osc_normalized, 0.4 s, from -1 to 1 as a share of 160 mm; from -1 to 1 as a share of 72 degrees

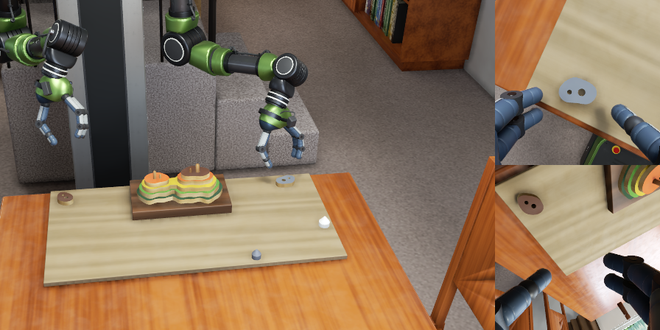R 419 -97 206, 55 20 -81, 19 92 35, 53, tips 0 -35 146, 12 34 147, -12 34 147. L 398 456 88, 25 18 -95, 34 -94 -9, 69, tips 0 43 145, 12 -43 146, -12 -43 146. Camera 1977 28 1096, -83 17 -54, 18 98 4

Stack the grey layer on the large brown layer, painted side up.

[0.000, 0.000, 0.000, 0.000, 0.000, 0.000, 0.17, 0.000, 0.000, 0.000, 0.000, 0.000, 0.000, 0.000, 0.000, 0.000, 0.018, 0.006, -0.064, -0.040, 0.056, -0.001, -0.10, 0.000, 0.000, 0.000, 0.000, 0.000, 0.000, 0.000, 0.000, 0.000]
